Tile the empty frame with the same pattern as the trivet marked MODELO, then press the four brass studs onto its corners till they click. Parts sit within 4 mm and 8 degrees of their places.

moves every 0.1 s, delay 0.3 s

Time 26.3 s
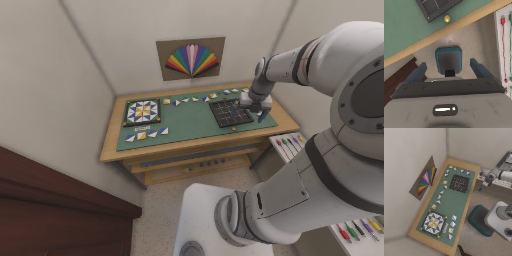C551 R563613348500600500598500482110e544516264

hold
B503500502
B510500507
B520500515
B529501525
B538501535
B545502542
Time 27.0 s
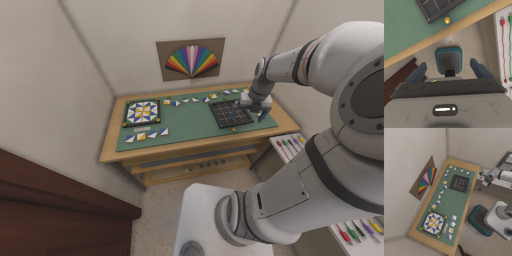C551 R563613349500600500598500482110e544516265

R499500501 B550502547
B552502550
B551503551
B549504550
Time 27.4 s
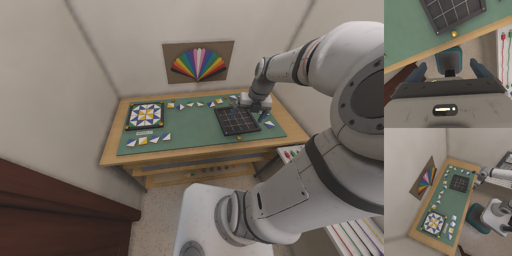C551 R563613348500600500598500482110e544516262

B544504546
B537505538
R500500499 B529506528
B519506514
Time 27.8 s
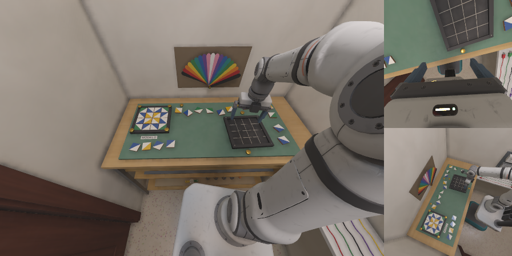C551 R563613348500600500598500482110e544516262

R501500499 B509507500
hold
hold
hold
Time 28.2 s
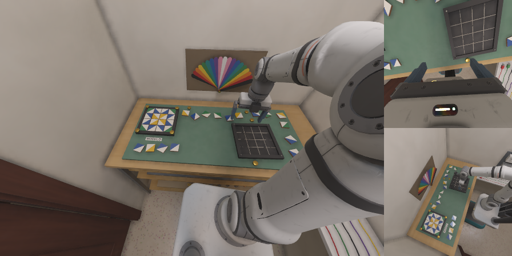C552 R563613348500600500598500482110e544516264

hold
hold
hold
hold
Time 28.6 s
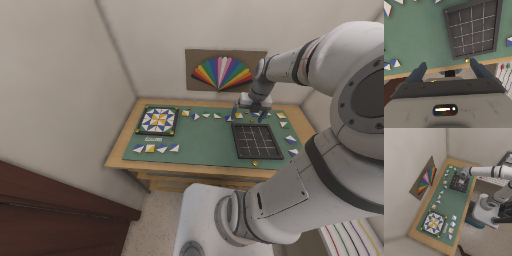C551 R563613348500600500598500482110e544516264

hold
R493504506500497500460 B500500500
R485510514500494500460
R474518525500490500460
R466522532500487500460
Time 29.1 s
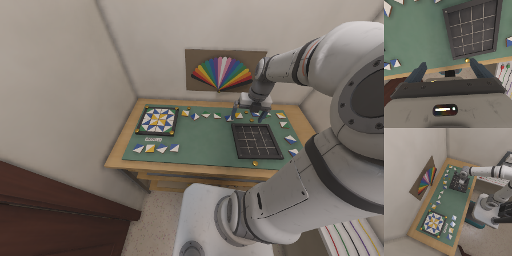C551 R563613348500600500598500483110e545516265

R462524535500485500460
R461525536500485500500
R461526536501485500500
R461525536501485501500
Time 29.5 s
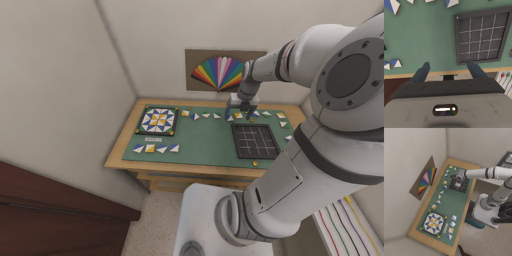C551 R552621359500600500600500498084e544518279

R461525536500484501500
R461525536500484500500
R461525536501485500500
R461525536501485501500
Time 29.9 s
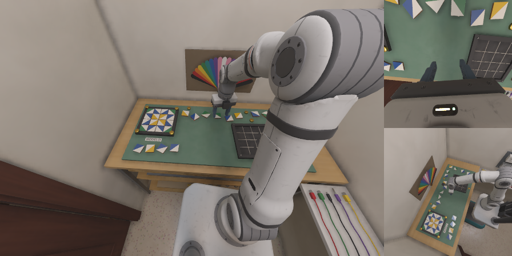C551 R538630372500600500599500516058e541522292

R462525536500485501500
R462525536500485500500
R464523533501486500500
R469520528501488500500
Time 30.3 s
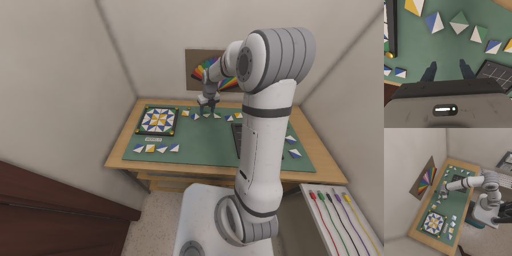C551 R522641387500600500593500537058e534531309

R478514521501491501500
R486509514500494501500
R494503506
hold
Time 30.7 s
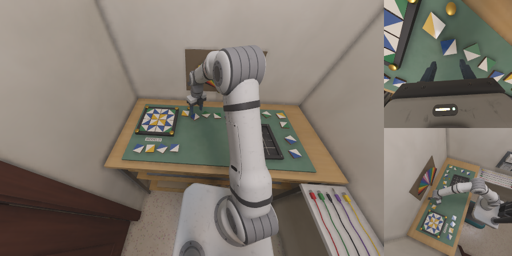C551 R506652401501600500583500556058e525544325

hold
hold
R506523501
R511544502
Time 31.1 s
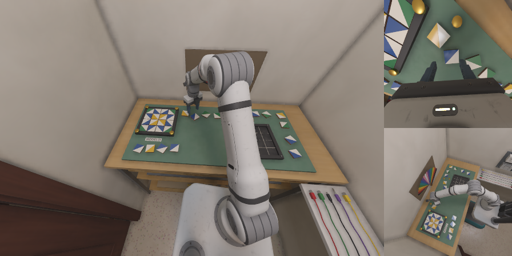C551 R504653404500600499581501559058e524546326

R510544502
R504525502
R500511499
R500507499
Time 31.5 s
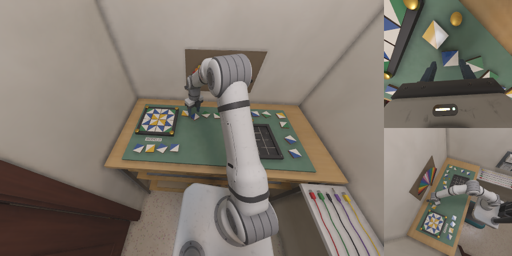C551 R506662404500600499581501559058e524549330

R500503500
R500502500
hold
R500502500500500500460
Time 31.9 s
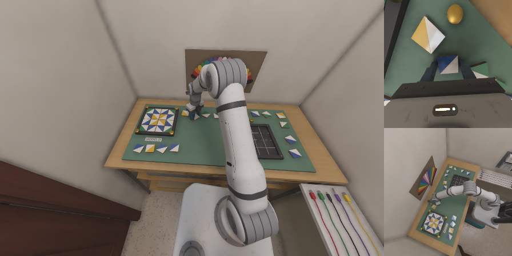C551 R507669404500600500581500559058e524552332

R500502500500500500460
R500502500500500500460
R501502501500500500460
R501502500500500500490
R501502500500500500490
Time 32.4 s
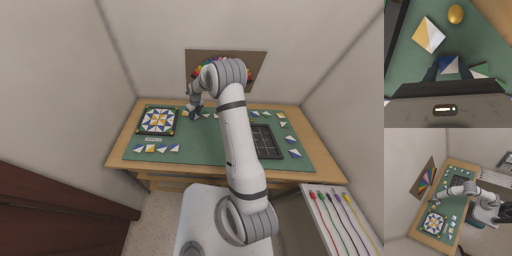C551 R507669404500600500581500559047e524552332

R501502500500500500490
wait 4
R501493500
R502484499
R507477494500502500500
R514478488500504500500
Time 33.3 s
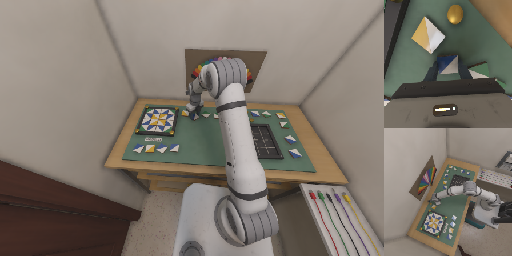C551 R507669404500600500581500559047e524552332

R524481480500506500500
R532486473500507500500
R539489468500509500500
R542492466499509500500
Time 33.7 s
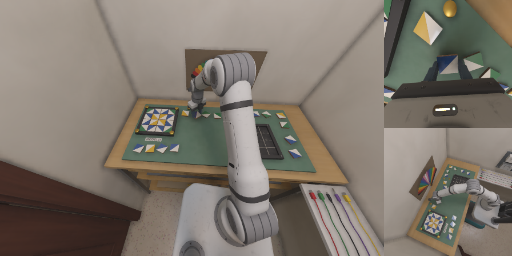C551 R513660400500600500583500555047e528545326

R543496465499510499500
R542499465500510499500
R542500465500510500500
R543499465500509500500
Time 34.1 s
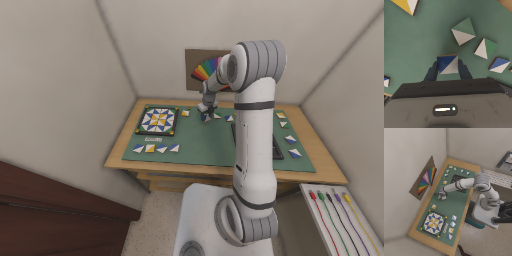C551 R529657386499600500590500544047e536535316

R543500465499509499500
R542500465499510499500
R542500465500510500500
R542500465500510500500
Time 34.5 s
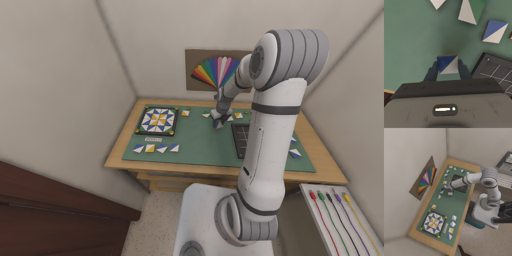C551 R544657373499600501594500533047e542530309

R542500465500510499500
R542500465499510499500
R543499465499510499500
R542500466500509500500
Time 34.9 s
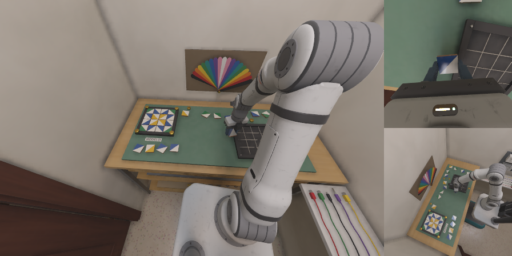C551 R561657359499600501598501519047e549526300

R540503468500509500500
R536507471500508499500
R528509478499506499500
R519510484499504499500
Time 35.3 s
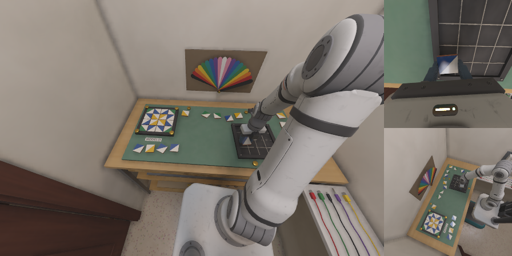C551 R579657344499600501600501505047e556523292

R511509492
R505508496500501500500
R502505499
hold
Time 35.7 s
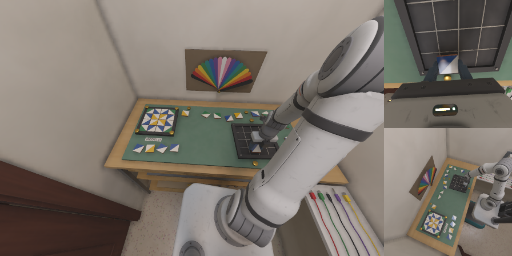C551 R589661335500600500600500497047e562524291

hold
hold
R499502501500501500500
R498505502
R498508502500501500500
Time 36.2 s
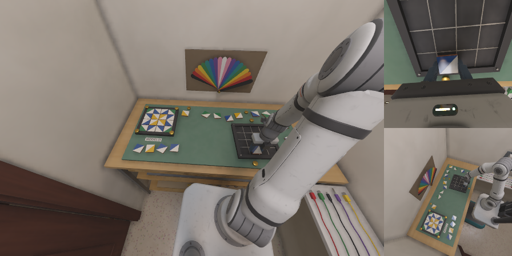C551 R590662335500600500600500497047e563524292

R499508501
R500505500
R500502500500500500511
hold
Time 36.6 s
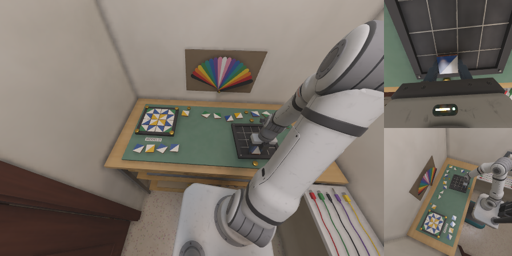C551 R589665335500600500600500495047e564526294

hold
hold
hold
hold
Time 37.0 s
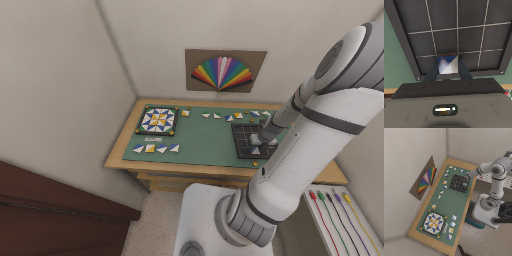C551 R589666336500600500600500495056e565526295

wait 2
R499492500500498500500
R495484500500495500500
R483479500500490500500
R469480501500484500500
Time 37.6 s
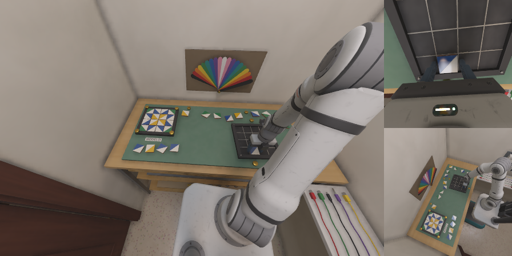C551 R589665335500600500600500495058e565526295

R456486502500481500500
R448492502500480500500
R444497502500480500500
R444499503500480501500
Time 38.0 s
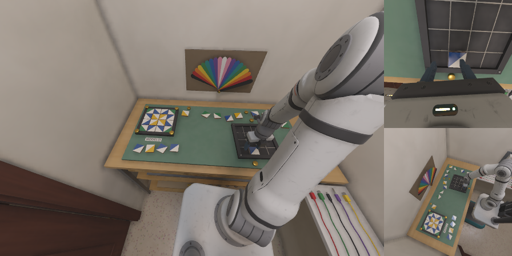C551 R580657336500600500599500512058e558522288

R443500503500481501500
R443500503500481501500
R443500503500481501500
R444500503500480501500
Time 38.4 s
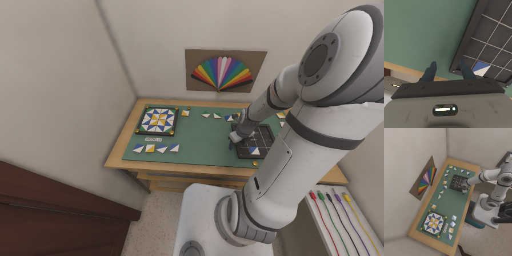C551 R558656337501600500592499540058e549520285

R444500503500480501500
R443500503500480501500
R442500503500481501500
R443501503499481501500
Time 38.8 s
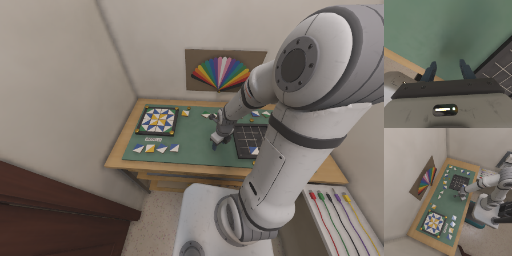C551 R535656339501600500577499563058e541520285

R443501504500480501500
R443501503500480501500
R443500503500480501500
R443500503500481500500
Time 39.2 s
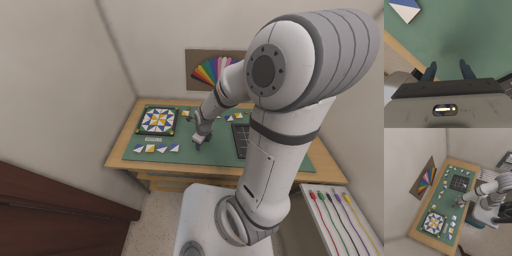C551 R508656340500600500554500584058e530522289

R447503504500481500500
R454506503500481501500
R467507502499483501500
R479507502500487501500
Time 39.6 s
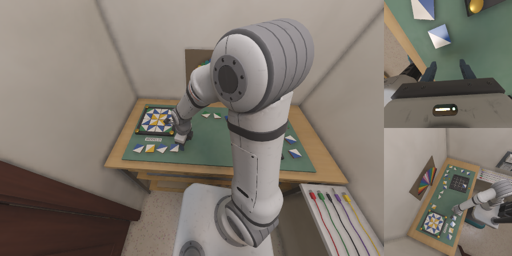C551 R488656342501600500532500595058e522524291

R490505501500493501500
hold
hold
hold
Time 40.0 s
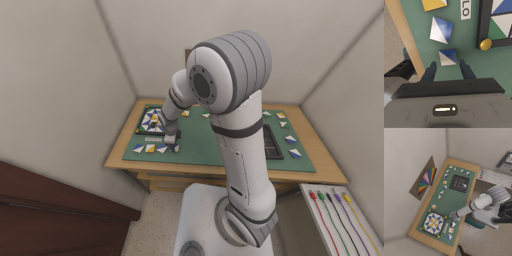C551 R476659342500600500511500599058e513528295

R500510501
R500519501
R500520501
R500513501500501500460
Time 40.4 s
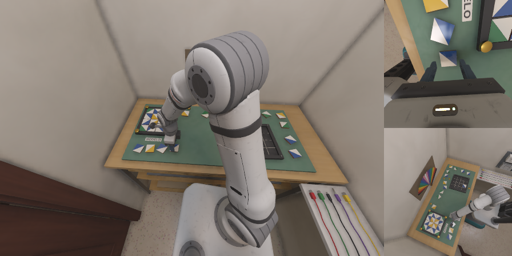C551 R476661343500600500510500599058e512529296

R501507500500501500460
R500503500500500500460
R500501500500500500460
R500501500500500500490
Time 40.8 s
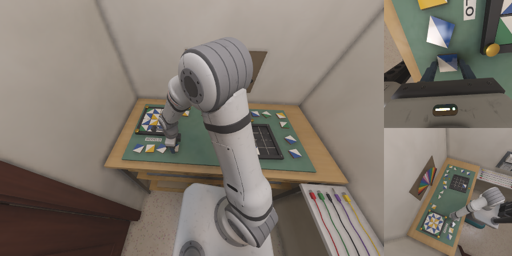C551 R476667343500600500511500599048e509532300

R500501500500500500490
R500501500500500500490
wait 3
R500493500
R502485500500501500500
R509478501500506500500
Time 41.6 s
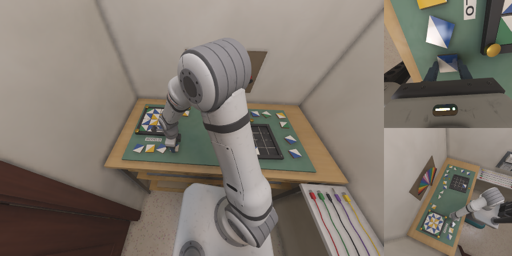C551 R476667343500600500511500599047e509532300

R518478503500511500500
R529482506500516500500
R539487508500519500500
R547493509500520499500
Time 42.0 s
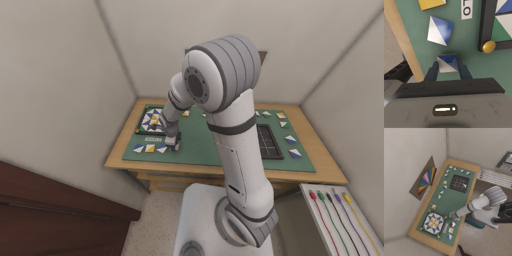C551 R478661343500600500516500599047e514528296

R551498510500520499500
R552500511500519499500
R552500511500519500500
R552500510500520500500
